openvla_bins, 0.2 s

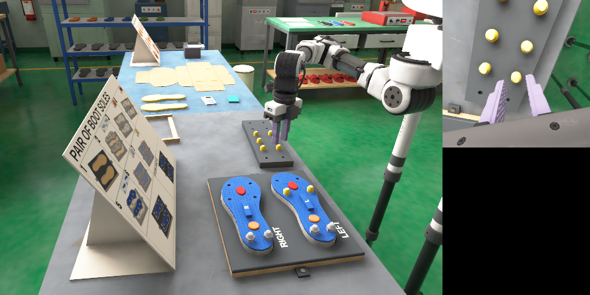R 178 -29 1004, -2 88 48, 79 -28 54, 28. Base. Camera 510, 2 -88 -48

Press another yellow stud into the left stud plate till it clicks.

128 134 132 128 128 128 66 128 128 128
